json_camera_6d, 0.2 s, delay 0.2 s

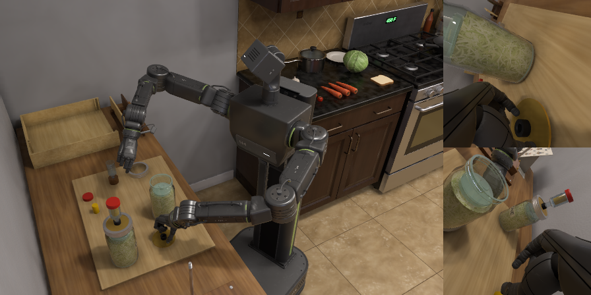R -350 76 1437, -33 78 54, 11 59 -80, 12, tips 13 22 105, 13 56 105, 6 37 62, -8 34 55, -18 33 50. L -203 313 1374, -31 87 39, 55 50 -66, 26, tips 13 -13 105, 13 -66 105, 5 -37 63, -9 -34 55, -17 -33 50. Camera 2004, 1 -80 -60
{"right": {"position": [-0.350, 0.076, 1.437], "rotation": [0.938, 0.201, 0.283, 0.112, 0.595, -0.796], "gripper": 0.012, "thumb": [0.013, 0.022, 0.105], "index": [0.013, 0.056, 0.105], "middle": [0.006, 0.037, 0.062], "ring": [-0.008, 0.034, 0.055], "little": [-0.018, 0.033, 0.050]}, "left": {"position": [-0.203, 0.313, 1.374], "rotation": [0.771, -0.008, 0.636, 0.554, 0.501, -0.665], "gripper": 0.026, "thumb": [0.013, -0.013, 0.105], "index": [0.013, -0.066, 0.105], "middle": [0.005, -0.037, 0.063], "ring": [-0.009, -0.034, 0.055], "little": [-0.017, -0.033, 0.050]}}

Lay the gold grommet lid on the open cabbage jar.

{"right": {"position": [-0.350, 0.076, 1.437], "rotation": [0.938, 0.201, 0.283, 0.113, 0.594, -0.796], "gripper": 0.012, "thumb": [0.013, 0.022, 0.105], "index": [0.013, 0.056, 0.105], "middle": [0.005, 0.037, 0.062], "ring": [-0.008, 0.034, 0.056], "little": [-0.017, 0.033, 0.049]}, "left": {"position": [-0.203, 0.313, 1.374], "rotation": [0.770, -0.009, 0.638, 0.556, 0.500, -0.664], "gripper": 0.007, "thumb": [0.012, -0.027, 0.105], "index": [0.013, -0.053, 0.105], "middle": [0.005, -0.037, 0.062], "ring": [-0.009, -0.034, 0.055], "little": [-0.018, -0.033, 0.049]}}
